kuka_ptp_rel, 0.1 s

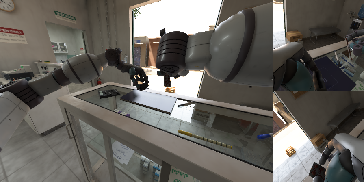R joints 151 20 -92 112 -129 88 -13, 768 152 182, 62 60 -50, 66 -75 -8, 19, tips 24 30 134, 26 84 136, 8 55 81. L joints 131 68 -75 95 124 -66 19, 739 284 115, -25 -61 -75, -93 37 1, 31, tips 21 -23 153, 22 -92 154, 8 -55 79. Torso joints 283. Camera 258 47 278, 81 47 -36, 50 -86 0

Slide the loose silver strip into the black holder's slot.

R: PTP_REL {A1 -0.51, A2 -0.53, A3 -0.16, A4 0.57, A5 -4.10, A6 -1.24, A7 1.93}
R: GRIP(3.6)
L: PTP_REL {A1 -0.48, A2 -2.03, A3 0.70, A4 -3.15, A5 1.91, A6 -2.56, A7 -3.57}
L: GRIP(15.6)
